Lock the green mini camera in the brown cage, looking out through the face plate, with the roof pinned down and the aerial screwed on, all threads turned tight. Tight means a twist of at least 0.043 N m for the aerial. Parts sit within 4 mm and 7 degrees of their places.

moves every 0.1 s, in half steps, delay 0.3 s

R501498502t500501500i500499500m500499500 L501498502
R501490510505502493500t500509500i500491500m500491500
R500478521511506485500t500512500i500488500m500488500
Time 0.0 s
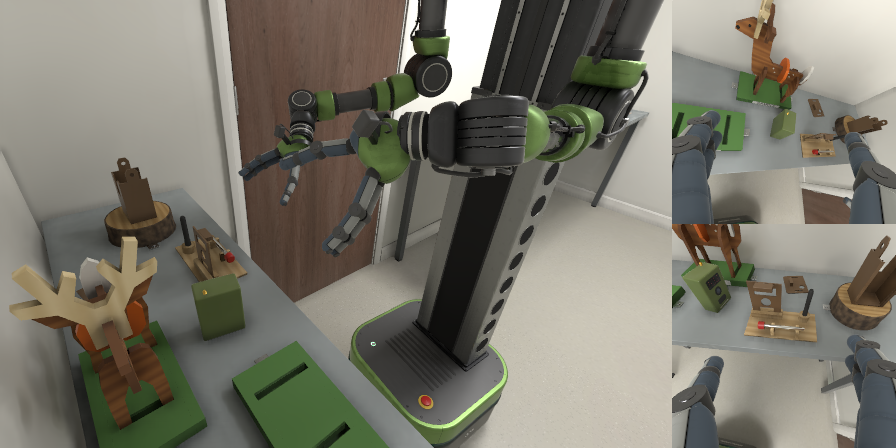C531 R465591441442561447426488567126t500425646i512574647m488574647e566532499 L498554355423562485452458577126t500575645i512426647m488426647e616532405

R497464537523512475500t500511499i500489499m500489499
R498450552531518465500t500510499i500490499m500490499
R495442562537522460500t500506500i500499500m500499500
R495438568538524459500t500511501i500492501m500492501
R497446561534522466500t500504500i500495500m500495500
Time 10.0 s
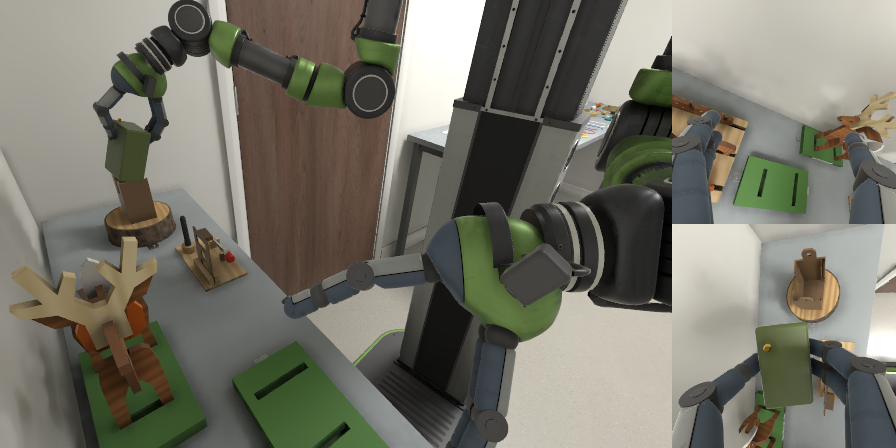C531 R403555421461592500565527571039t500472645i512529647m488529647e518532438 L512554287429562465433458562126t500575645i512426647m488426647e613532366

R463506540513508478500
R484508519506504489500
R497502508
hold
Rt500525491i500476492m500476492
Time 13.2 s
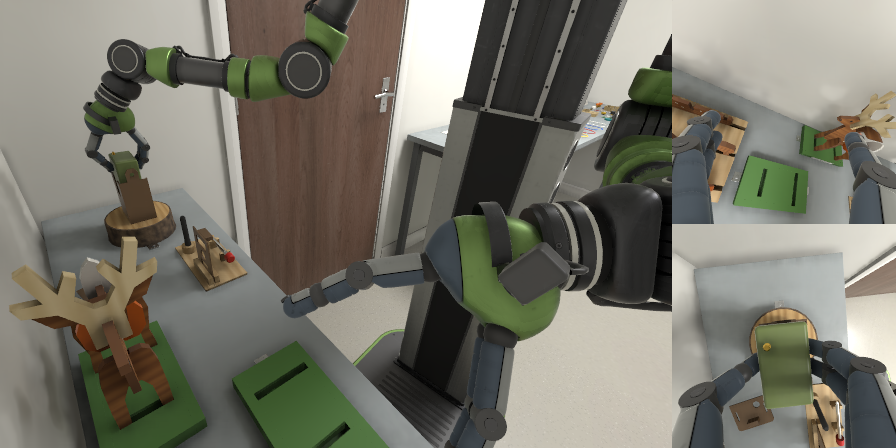C531 R383584442487597521578497562039t500472645i512528647m488529647e490524440 L512554288429562465433458562126t500575645i512426647m488426647e613532366

R503522500
R503516500
R503508500
hold
hold
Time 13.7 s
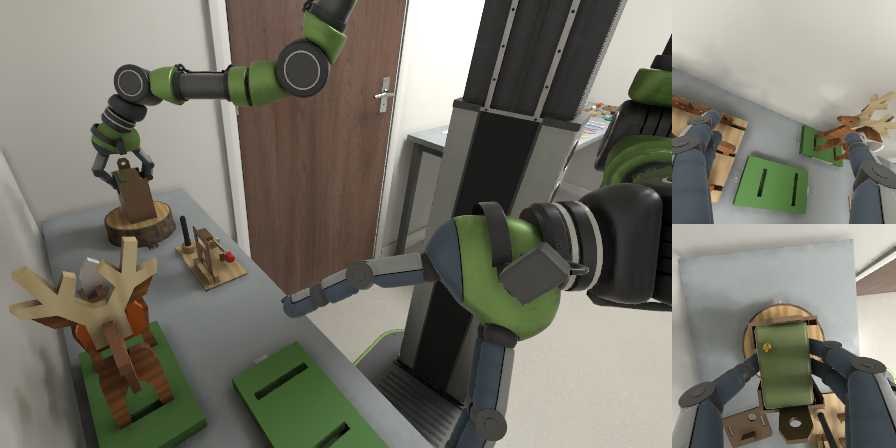C531 R383592442487597521578497562039t500472645i512528647m488529647e489524440 L512554288429562465433458562126t500575645i512426647m488426647e613532366

R503498500500502500500t500519495i500482495m500482495
Rt500507499i500494499m500494499
Rt500499500i500501500m500501500
Rt500498500i500502500m500502500
Rt500498500i500503500m500503500
R503494500t500497500i500504500m500504500
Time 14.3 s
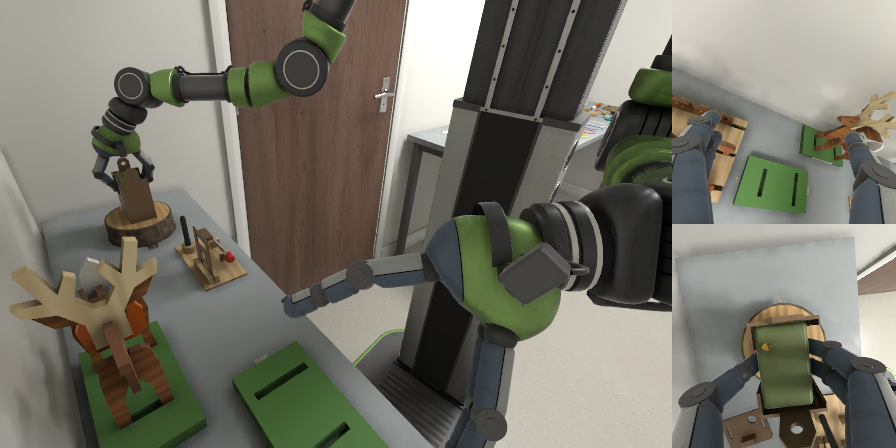C531 R383593442487597521579497562042t500470645i512529647m488529647e489523440 L512554288429562465433458562126t500575645i512426647m488426647e613532366

R504474502t500490500i500509500m500509500
R504450502t500491500
R503430500t500494500
R504418499498498501500
R515416495497496505500
R532422488492492512500
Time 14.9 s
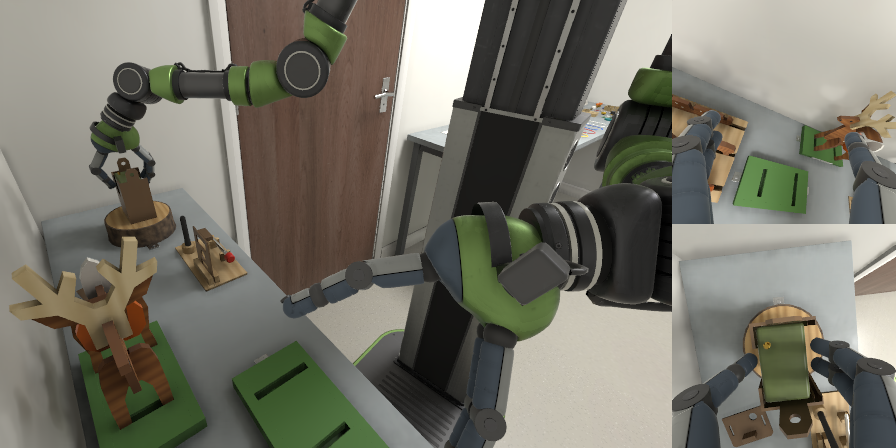C531 R383590442487597521579497562059t500461645i512537647m488537647e490524440 L512554288429562465433459562126t500575645i512426647m488426647e613532366

R563450472484486524500
R590476457476482537500
R606502443473484539500
R608516436473488533500
R603528432476494521500
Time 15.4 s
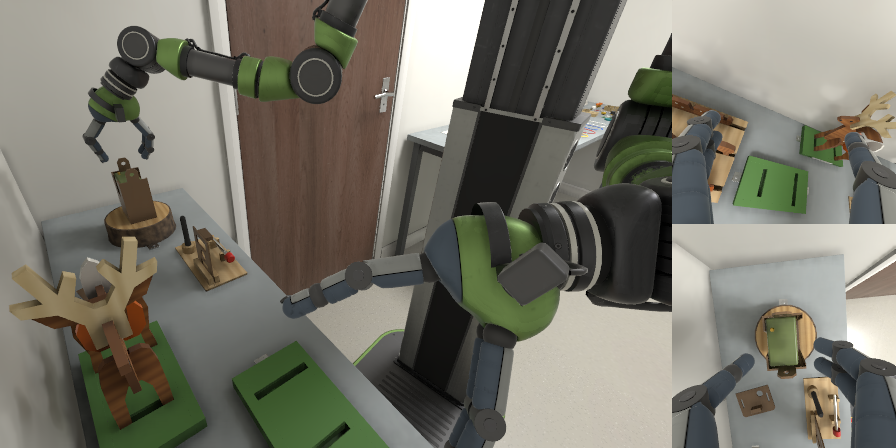C531 R387573440479596516576506565063t500460645i512539647m488540647e499527440 L511554288429562465433459562126t500575645i512426647m488426647e613532366

R596534430480498507500
R590536427485500492500
R589536426490502479500
R590536427498504467500
R590534427504506459500
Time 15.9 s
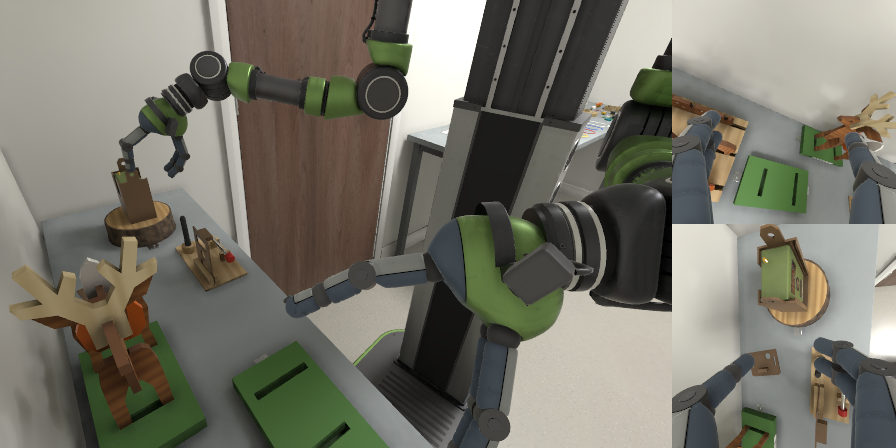C531 R411577423459591495566534567063t500459645i512539647m488540647e534532439 L512554287429562465433458562126t500575645i512426647m488426647e613532366

R589530431509506452500
R581528438514504451500
R564522452513504457500
R547516465509502468500
R527510482506502482500
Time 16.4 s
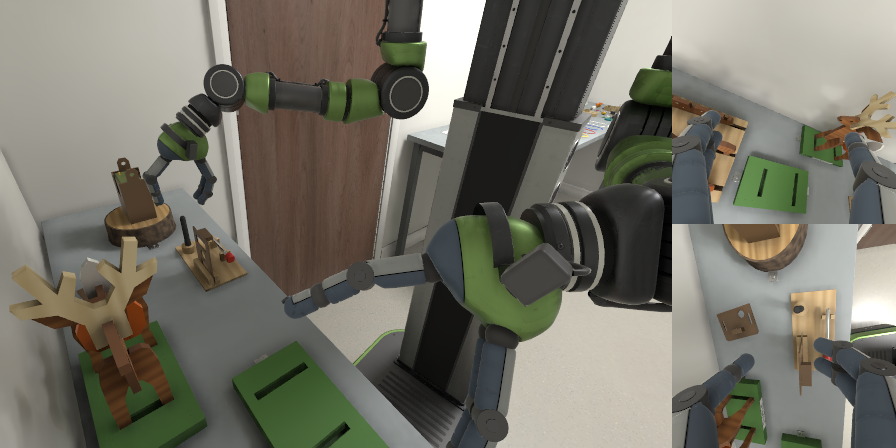C531 R431585407485599497575513564063t500459645i512539647m488540647e536532441 L512554287429562465433458562126t500575645i512426647m488426647e613532366

hold
R504498499500500497500
R503498500
hold
hold
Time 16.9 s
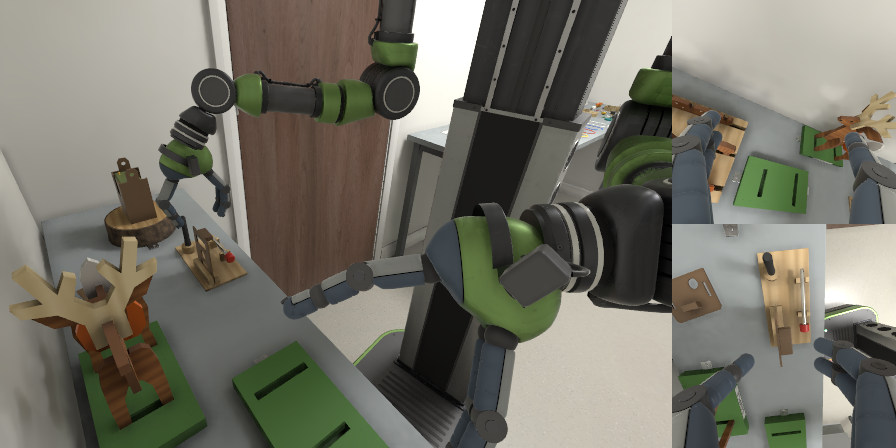C531 R439589401503600503577495563063t500459645i512539647m488540647e532532440 L512554287429562465433458562126t500575645i512426647m488426647e613532366

hold
hold
R500500503
hold
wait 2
R503516503500498500500t500504501i500496500m500496500
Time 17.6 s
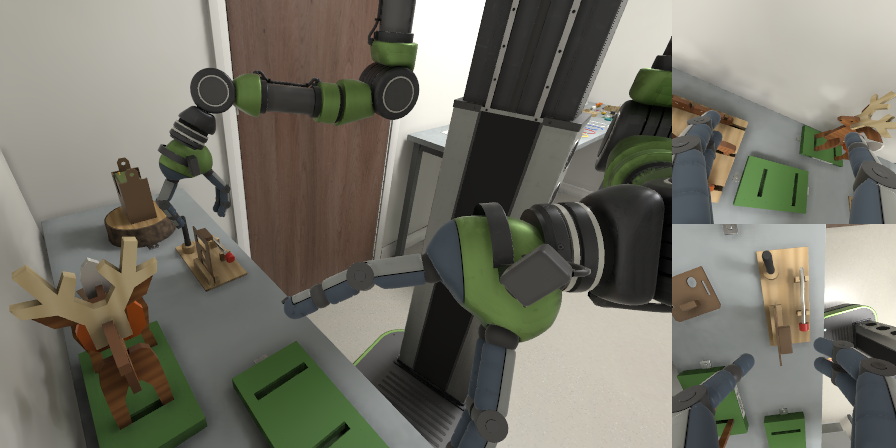C531 R439589401504600503577495564063t500459645i512539647m488540647e532532440 L512554287429562465433458562126t500575645i512426647m488426647e613532366

R504532505t500505501i500495500m500495500
R504542505t500505500i500495500m500495500
R504542505t500505500i500495500m500495500
R503538503t500506500i500494500m500495500
R503532503t500506500i500494500m500495500
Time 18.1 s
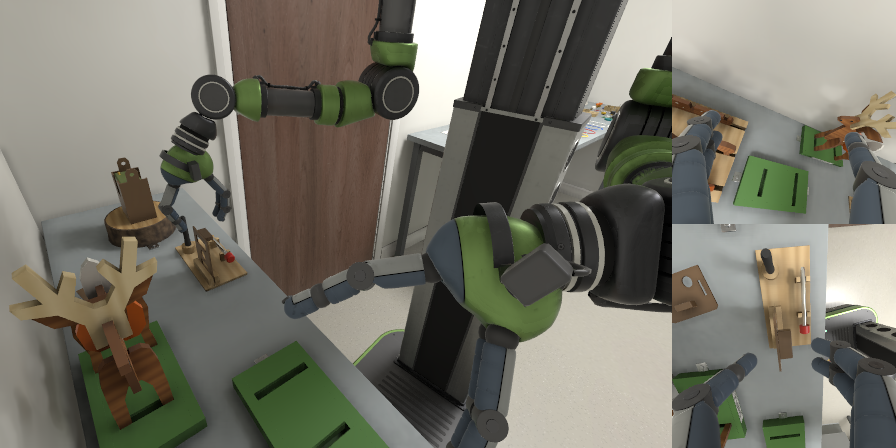C531 R440592401504600503577495564056t500463646i512536647m488536647e532532440 L512554287429562465433458562126t500575645i512426647m488426647e613532366

R503520503t500506500i500494500m500494500
Rt500506500i500494500m500494500
Rt500506500i500494500m500494500
Rt500506500i500494500m500494500
Rt500506500i500494500m500494500
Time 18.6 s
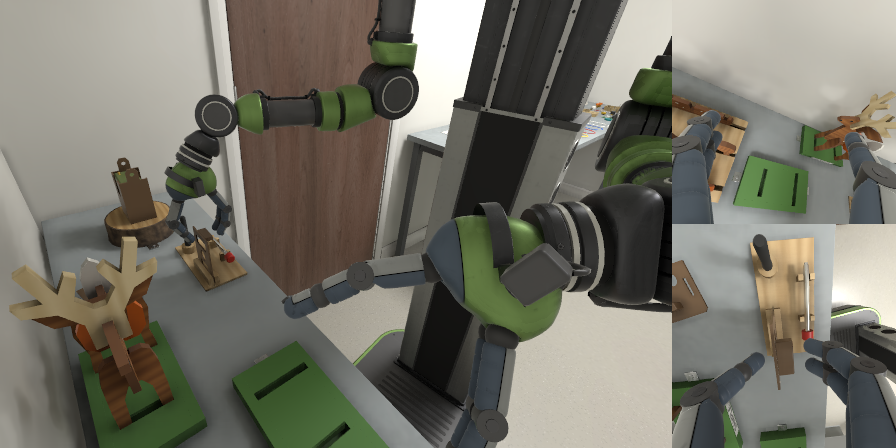C531 R440600402504600503576495564038t500472646i512527647m488528647e532532440 L512554287429562465433458562126t500575645i512426647m488426647e613532366

Rt500506500i500494500m500494500
Rt500506500i500494500m500494500
Rt500506500i500494500m500494500
Rt500501500i500494500m500494500
Ri500499499m500497499
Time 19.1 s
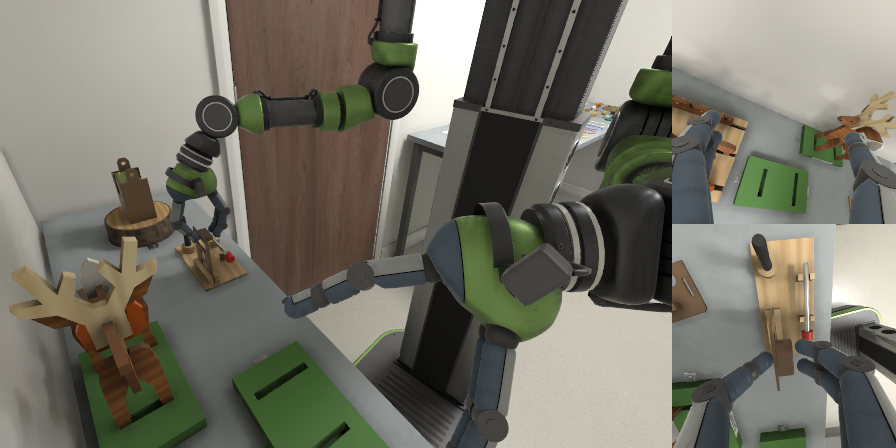C531 R440600402504600503576495564022t500481646i512519647m488520647e532532440 L512554287429562465433458562126t500575645i512426647m488426647e613532366

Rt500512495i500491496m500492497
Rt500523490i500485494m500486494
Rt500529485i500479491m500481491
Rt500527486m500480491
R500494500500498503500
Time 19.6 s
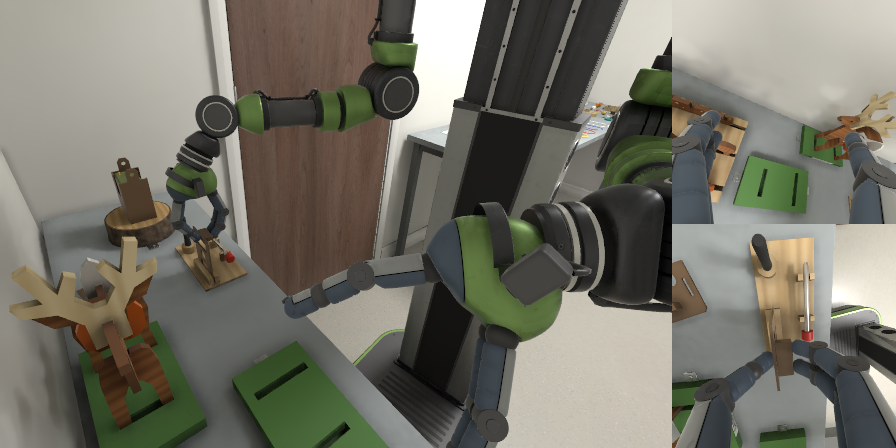C531 R440600402504600503576495564016t500483646i512516647m488516647e532532440 L512554287429562465433458562126t500575645i512426647m488426647e613532366

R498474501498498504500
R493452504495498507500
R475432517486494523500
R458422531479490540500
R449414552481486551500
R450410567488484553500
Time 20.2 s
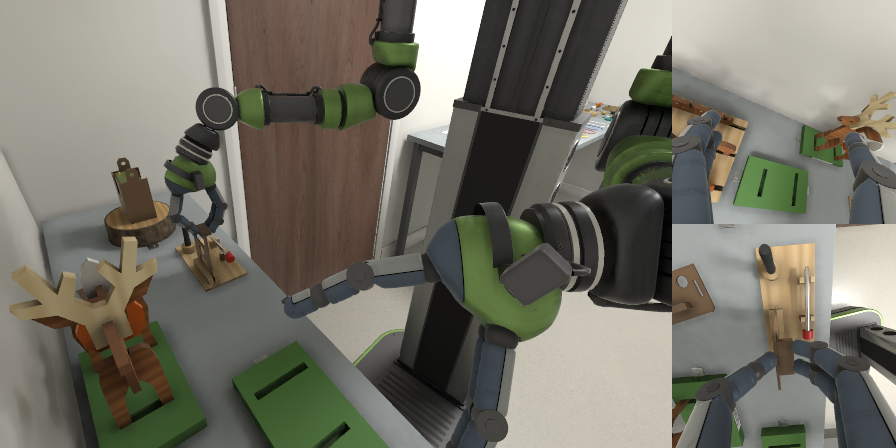C531 R438593402499600500575501566014t500485645i512516647m488516647e534532440 L512554287429562465433458562126t500575645i512426647m488426647e613532366

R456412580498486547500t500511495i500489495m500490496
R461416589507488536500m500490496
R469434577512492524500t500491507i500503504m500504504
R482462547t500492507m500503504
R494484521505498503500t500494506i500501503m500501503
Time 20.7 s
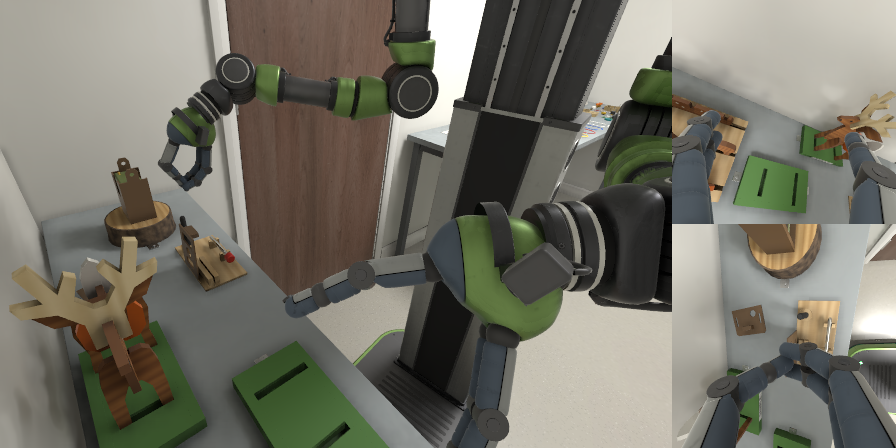C531 R426574417464593490562531572000t500501639i512504643m488505643e543531440 L512554288429562465433458562126t500575645i512426647m488426647e613532366

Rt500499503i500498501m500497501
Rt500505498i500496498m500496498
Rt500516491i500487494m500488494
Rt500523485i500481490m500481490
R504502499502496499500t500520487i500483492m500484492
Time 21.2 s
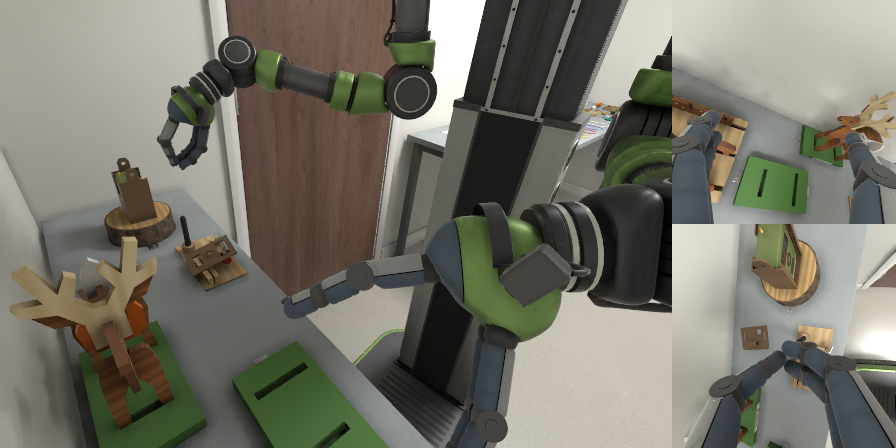C531 R424569423460592494558531575000t500494646i512506647m488506647e542532439 L512554287429562465433458562126t500575645i512426647m488426647e613532366

R510516494507484499500t500497500i500506501m500506501
R518532487513468497500t500464507i500536506m500536506
R527550479517452496500t500439503i500554503m500554503
R533562474522440495500m500545501
R538568470522434495500t500469496i500531496m500531496
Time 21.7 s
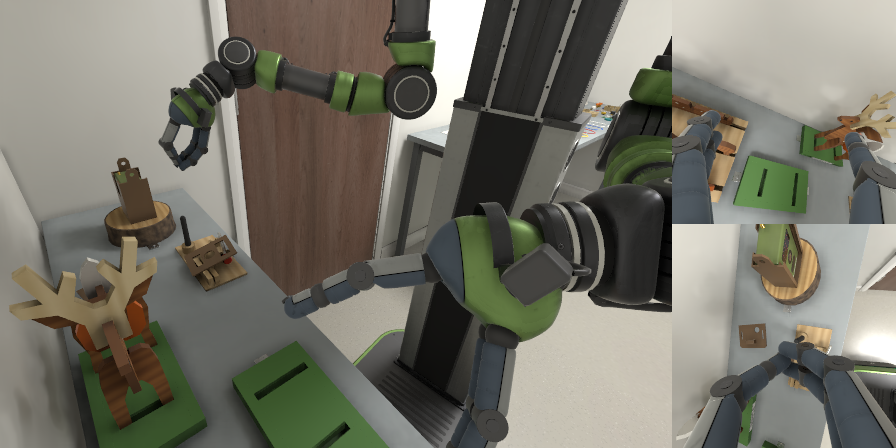C531 R425572422462592494552527581004t500490645i512511648m488512647e542532439 L512554287429562465433458562126t500575645i512426647m488426647e613532366

R538570470523432493500
R536566469522432489500m500507498
R533562471521432485500
R530558474520432480500
R527554476519434476500
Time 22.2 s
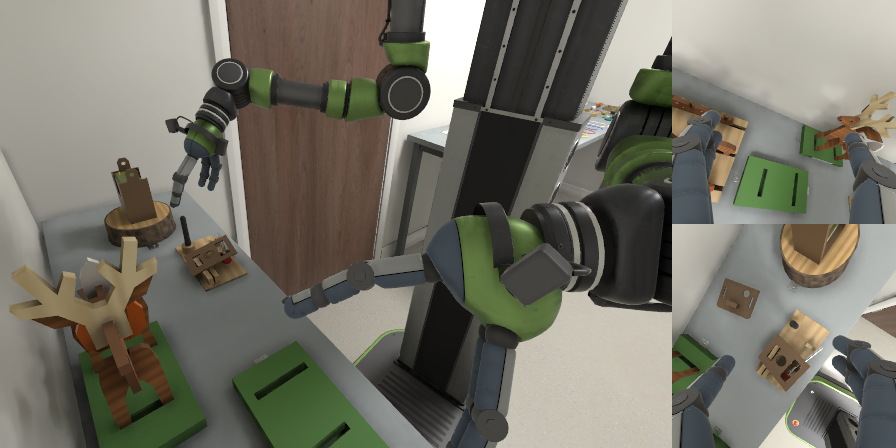C531 R432585416468595493512511599105t500438646i512560647m488560647e539532439 L512554287429562465433458562126t500575645i512426647m488426647e613532366

R523548478516438470500
R518542482514444470500
R515534487510456475500
R511526491506470482500
R507514496
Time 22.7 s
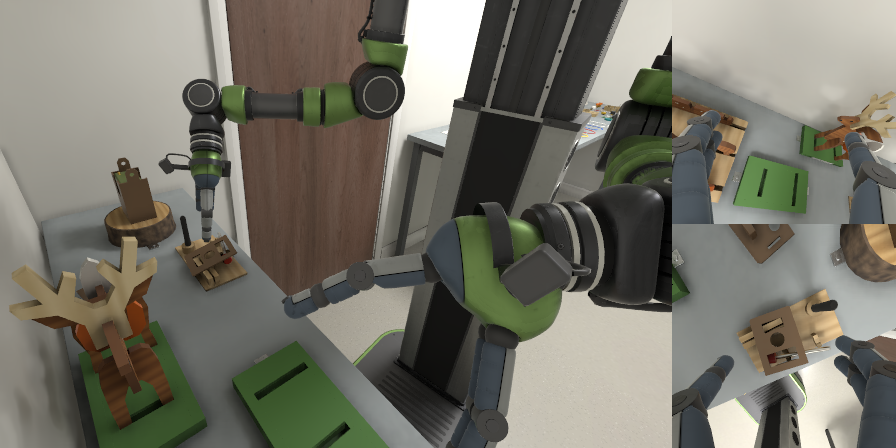C531 R439598410488599496463499593107t500437645i512562647m488562647e526532439 L512554287429562465433458562126t500575645i512426647m488426647e613532366

hold
hold
R503498500500500500500
hold
R500504500502500499500t500505500i500496500m500495500
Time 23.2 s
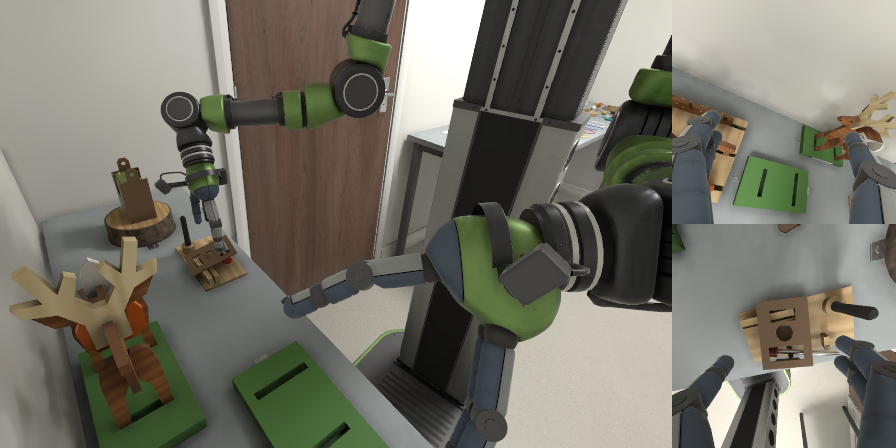C531 R440603408499600499447501585107t500437645i512562647m488562647e516531437 L512554288429562465433458562126t500575645i512426647m488426647e613532366

R500520500506498495500
R501538502509496492500t500505500i500496500m500495500
R504546502512496492500t500505500i500496500m500495500
R504546502509498495500i500496500
R504540502505498496500t500504500i500498500
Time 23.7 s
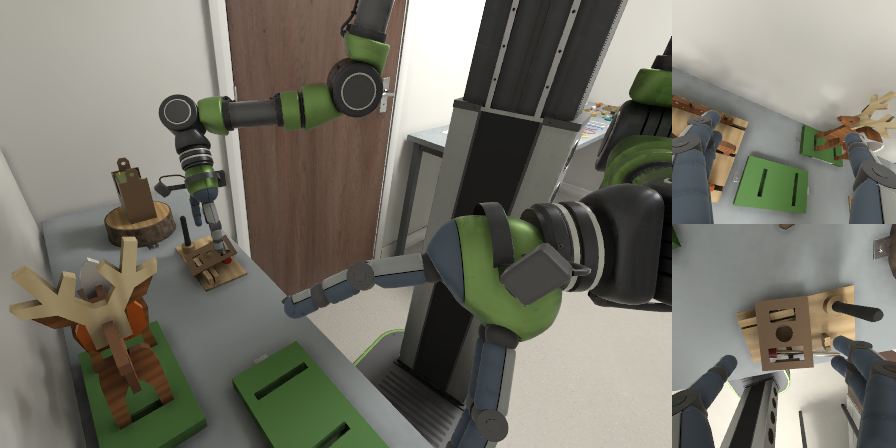C531 R440605408501600501446500584100t500441645i512559647m488558647e514531437 L512554287429562465433458562126t500575645i512426647m488426647e613532366

R503536503t500501500
R503530503i500498500
R504526502
R504516502
hold
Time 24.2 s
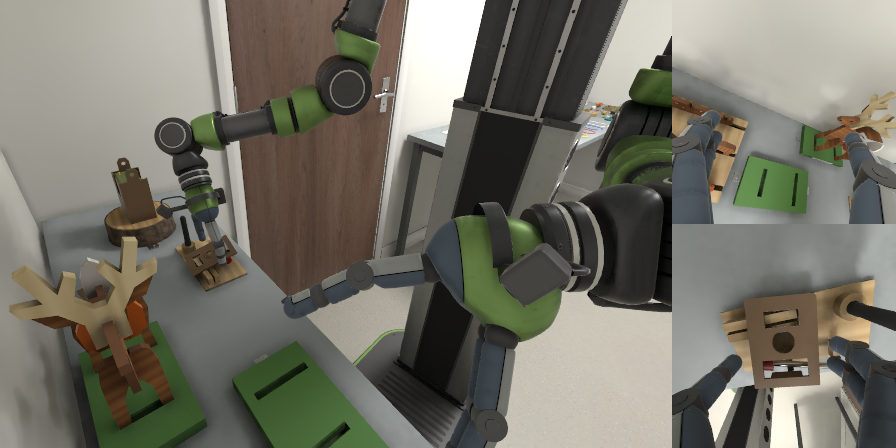C531 R441615409505600506445498583091t500446645i512555647m488554647e509530435 L512554287429562465433458562126t500575645i512426647m488426647e613532366

hold
hold
Rt500506500i500495500m500495500
R501498502501502502500
Ri500495500m500495500
R501498502500502500500t500505500i500495500m500495500
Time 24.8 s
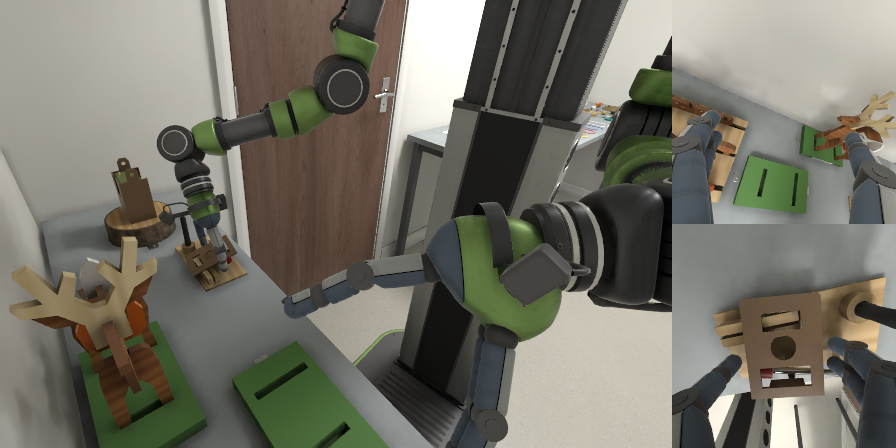C531 R441618409505600506445498583090t500446645i512553647m488553647e508530435 L512554287429562465433458562126t500575645i512426647m488426647e613532366

Rt500505500i500495500m500495500
R503498500500500500500t500505500i500495500m500495500
Rt500501500i500495500m500495500
Rt500499500i500500499m500495500
Rt500504500i500498500m500498500
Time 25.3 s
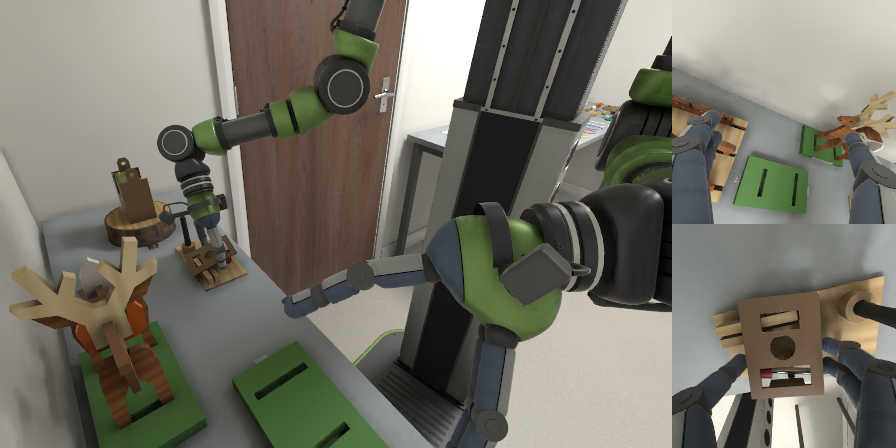C531 R441618409505600506446498584074t500454645i512546647m488545647e508530435 L512554287429562465433458562126t500575645i512426647m488426647e613532366

Rt500514499i500492500m500494500
Rt500522497i500486499m500488499
Rt500522497i500483499m500485499
Rt500520497i500481498m500482498
Rt500519496i500483498m500480497
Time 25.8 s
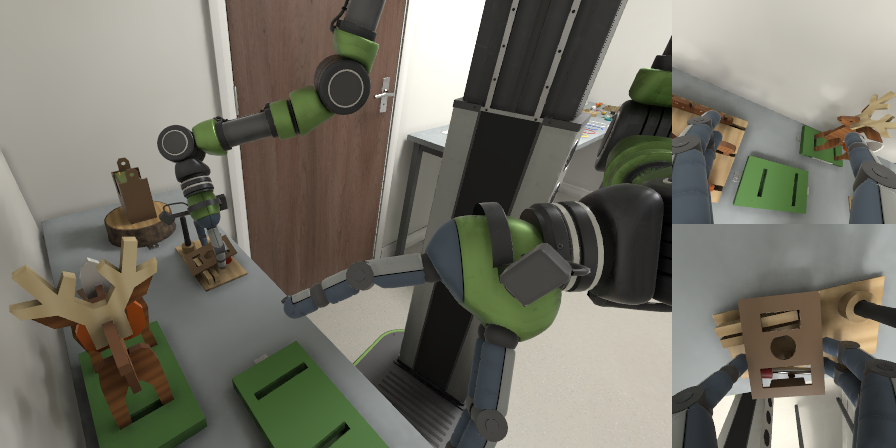C531 R441618409505600506446498584066t500459645i512544646m488541647e508530435 L512554287429562465433458562126t500575645i512426647m488426647e613532366

R501496502t500520496i500485498m500483497
Rt500521495i500486498m500486498
Rt500517496i500489499m500489499
Rt500517495i500492499m500489499
Rt500518495i500495500
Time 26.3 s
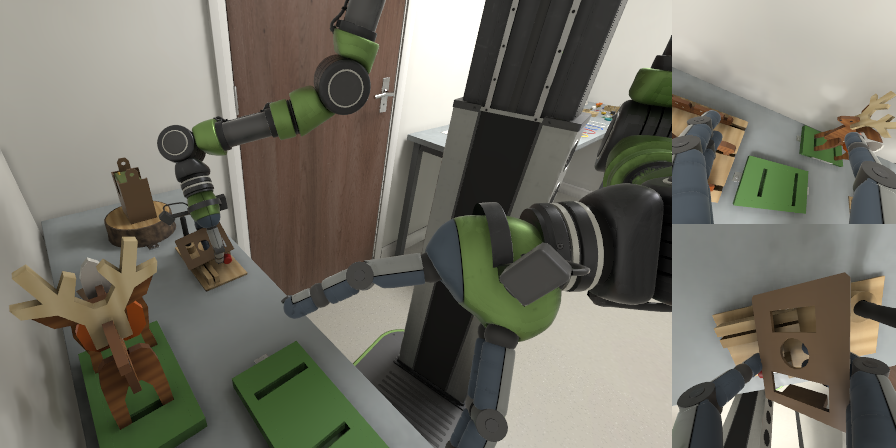C531 R441618409505600506446498584035t500473644i512525644m488525644e508530435 L512554287429562465433458562126t500575645i512426647m488426647e613532366

Rm500492499
R503494500 L498502510503500495500t500491500i500509500m500509500
R503486500 L491510526505500485500t500488500i500512500m500512500
R503478500 L482520547511500472500t500489500i500511500m500511500
R503472500 L475526563514498464500t500489500i500511500m500511500
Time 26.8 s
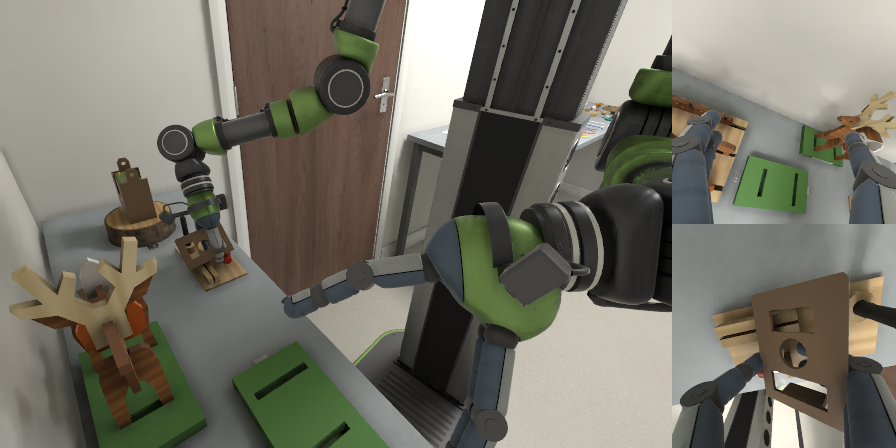C531 R441618409505600506446498584031t500473645i512521644m488522644e508530435 L512554288429562465433458562126t500575646i512426647m488426647e613532366

R506466495498504501500 L470530576517496462500t500489500i500511500m500511500
R513462484493510504500 L467536581520494462500t500489500i500511500m500511500
R524464469488520508500 L465538585521492466500t500489500i500511500m500511500
R533466453482528510500 L465540585523490475500t500489500i500511500m500511500
R544470438476536512500 L467540587525486483500t500489500i500511500m500511500
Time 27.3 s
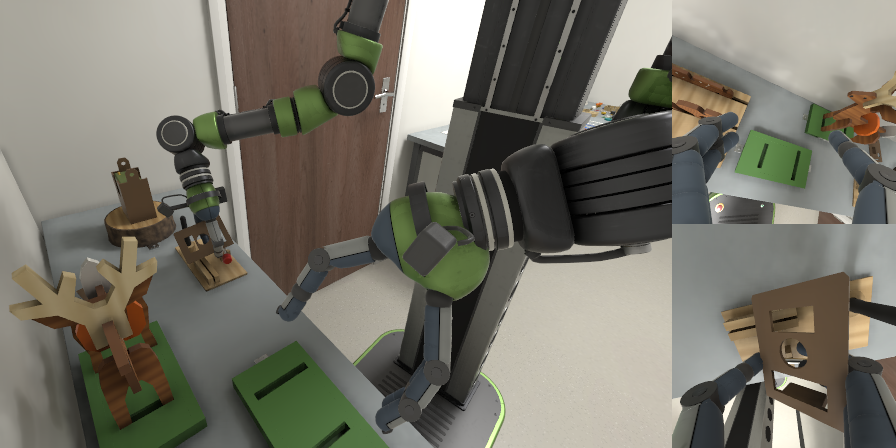C531 R441612408504600505447498585031t500473645i512522644m488522644e510530435 L507560300447580471424470557093t500556646i512446647m488446647e612532366

R548474427472542511500 L468542588526484491500t500489500i500511500m500511500
R551482422471546506500 L468542588527482501500t500498500i500502500m500502500
R547486417470548502500 L468542588528480511500t500486497i500511498m500511498
R544492420471548494500 L469544587530482522500t500498500i500502500m500502500
R538496425470546484500 L469544587532484528500t500486497i500511498m500511498
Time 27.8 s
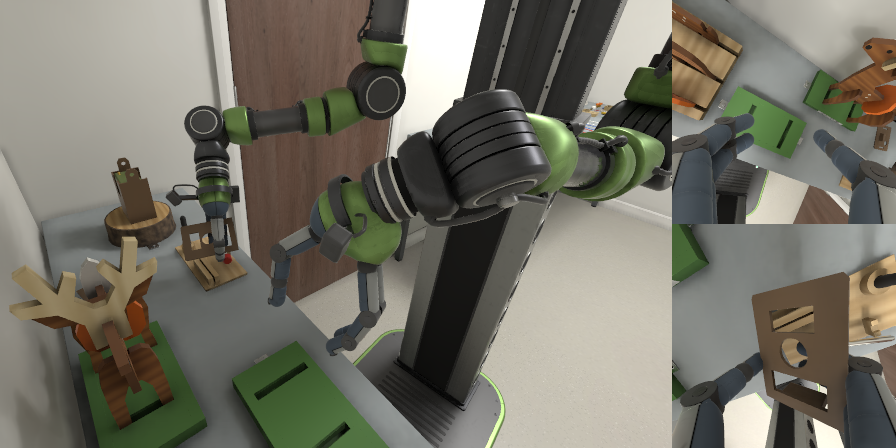C531 R449606395496599490469509595031t500473645i512522644m488522644e526532438 L499570320463591483414473544060t500539646i512462647m488462647e609532364

R533498432472542477500m500494500 L471544586533486535500t500501501i500501501m500501501
R530500440474538470500 L474544586534490537500
R527500448475534468500 L477544581533494538500i500497501m500497501
R520500456478530469500 L480542572531496536500
R518500463482526470500 L480538565529498536500
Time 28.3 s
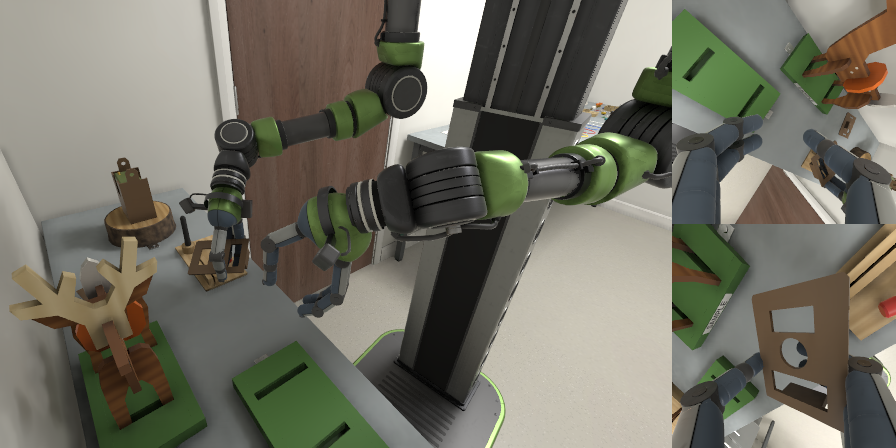C531 R458605376500595468509532594032t500473645i512522644m488523645e536532442 L490581342445584501418447522046t500532645i512468647m488468647e616532368

R515500466484524469500 L481536564527502535500
R517500467485522468500 L480534562526504536500
R515500471488520471500 L482530553522504531500
R511500480490516477500 L484524540517502525500
R508498488494510487500 L488512523510502518500
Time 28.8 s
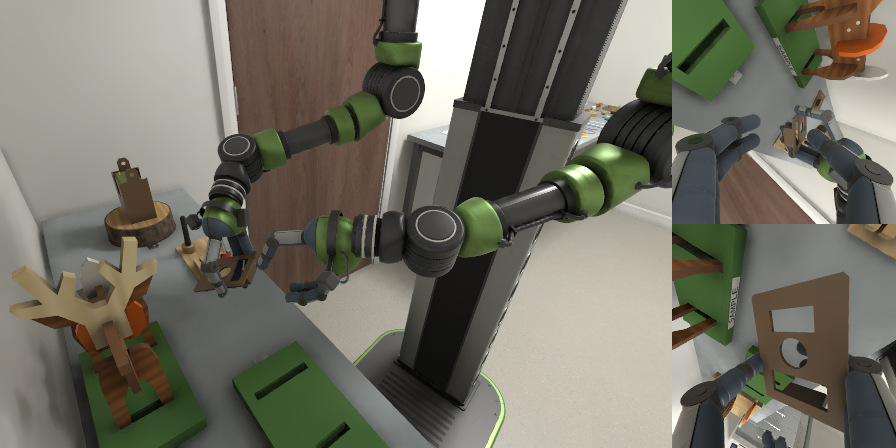C531 R462605367515587453537539584032t500473645i512522644m488523645e534532441 L485590358426565518436424508050t500534646i512467647m488467647e614532367

hold
hold
Rt500519493i500497500m500492499
hold
hold
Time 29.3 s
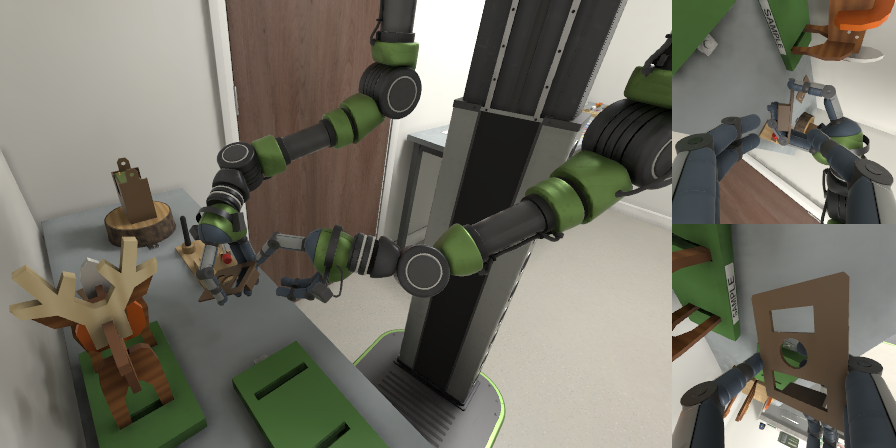C531 R464605364520583448547538579032t500473645i512522644m488523645e533532441 L483593363419553524446416502050t500534646i512467647m488467647e609532366

hold
R501500502
L504498502
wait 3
L488508505502498499500t500497500i500503500m500503500
L472516508504498499500t500495500i500505500m500505500
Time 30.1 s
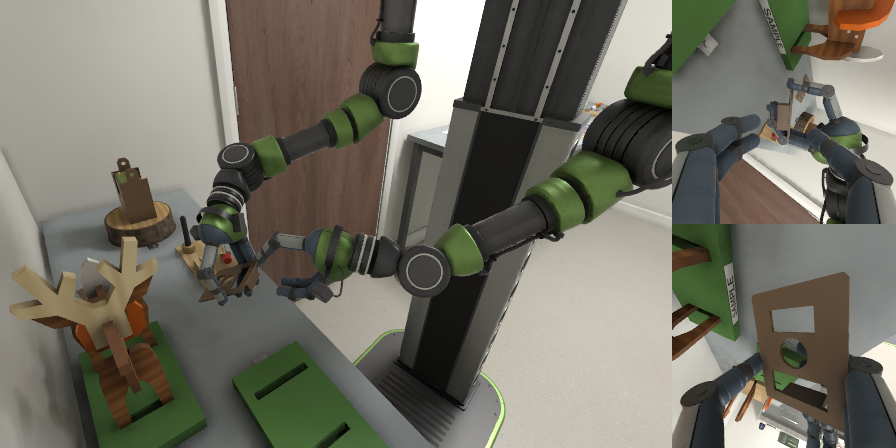C531 R464605364520583448547538579032t500473645i512522645m488523645e533532441 L483593363419553524446416502050t500534646i512467647m488467647e610532366

L467520510t500495500i500505500m500505500
L471516509t500495500i500505500m500505500
L475516508502500499500t500493498i500506499m500506499
R503498500 L480514507t500498500i500503500m500503500
L480512507i500501500m500501500
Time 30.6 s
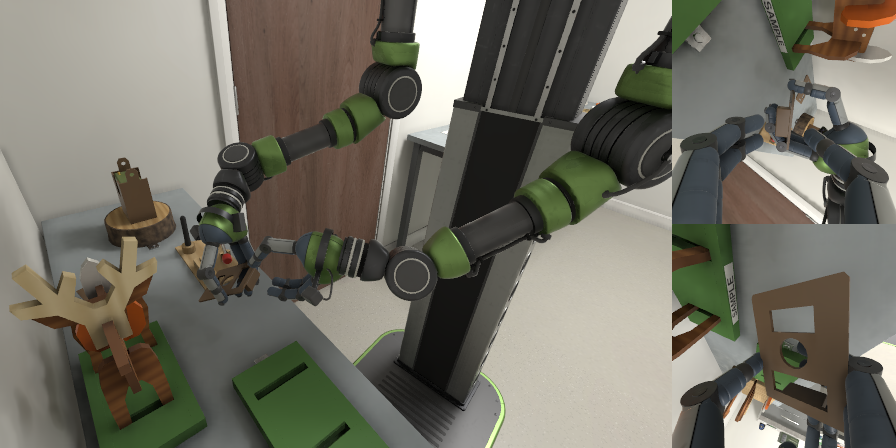C531 R464605364520583448547538579032t500473645i512522645m488523645e533532441 L478596365419553524445416500039t500528646i512472647m488472647e603532365

L484510506
L488506505
hold
hold
hold
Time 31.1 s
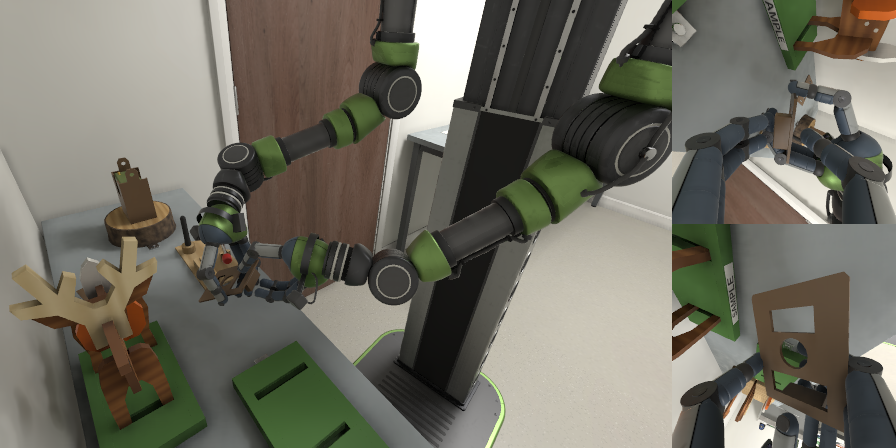C531 R464605364520583448547538579032t500473645i512522645m488523645e533532441 L474599366419554524445417500034t500526646i512475647m488475647e596531364

Lt500495500i500504500m500504500
L503500500498500501500i500505500m500505500
Lt500494500i500505500m500505500
Lt500494500i500505500m500505500
Lt500494500i500505500m500505500
Lt500494500i500505500m500505500
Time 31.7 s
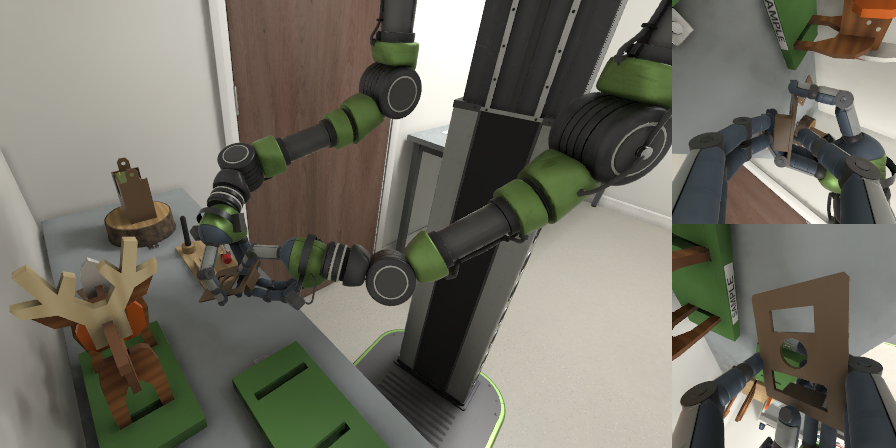C531 R464605364520583448547538579032t500473645i512522645m488523645e533532441 L473599366419554524445417500027t500522646i512478647m488478647e595531364

Lt500499500i500505500m500505500
Lt500494497i500504498m500504498
Lt500484492i500511495m500511495
Lt500475487i500518492m500518492
Rt500520492i500498500m500493499 Lt500475487i500520492m500520492
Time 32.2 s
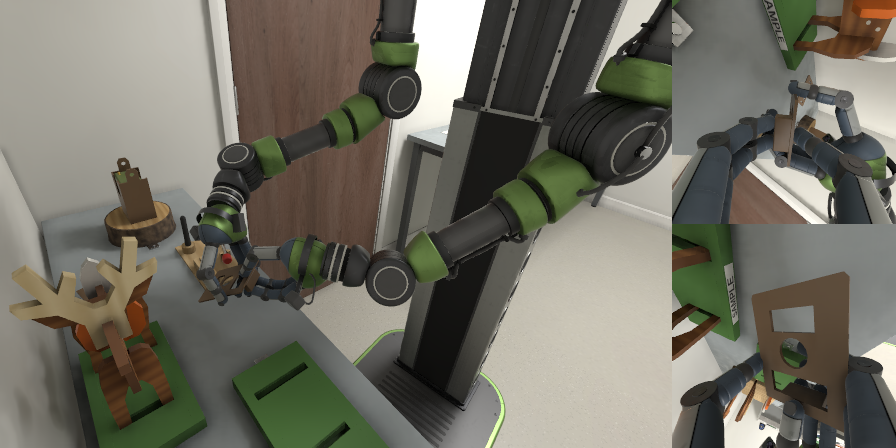C531 R464605364520583448547538579032t500473645i512522645m488523645e533532441 L473599366419553524445416500018t500518646i512483647m488483647e595531364

Rt500515495m500495500
Rt500505499i500499500m500498500
Rt500499500i500501500m500501500
R501500502499500498500t500498500i500502500m500501500 L504498502498502501500
Rt500497500i500503500m500503500
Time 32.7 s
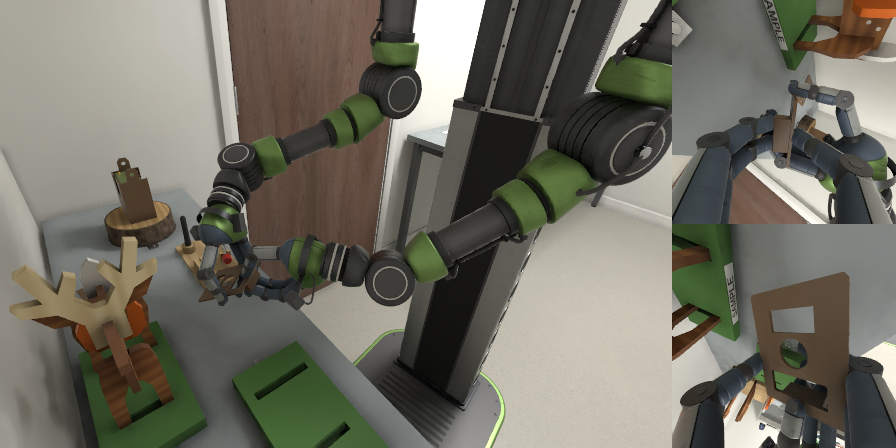C531 R464605364520583448547538579033t500473645i512523645m488524645e533532441 L473599366419554524445417500014t500515644i512484646m488484646e595531364

Rt500497500i500504500m500503500
Rt500488500i500515501m500514501 L503496500500500500500
Rt500487500i500516501m500519501
R505498503i500513501
R507500505m500506500
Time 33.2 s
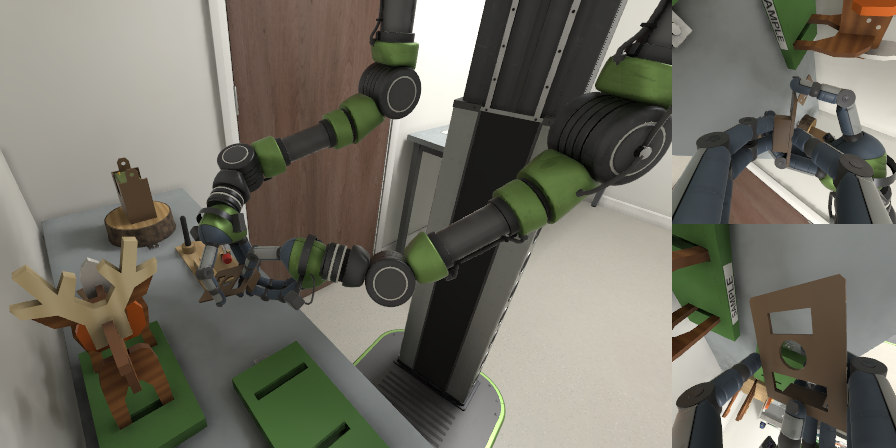C531 R464606364521583448548538579042t500468645i512527645m488528645e533532441 L473599366419553524445416501014t500515644i512483646m488484646e595531364

R505502506i500503500 L506496500
R500504506i500502500m500498500 L523486493
R492506507 L545472488500498500500
R484508506 L567460482
R481510506 L580452479500500500500
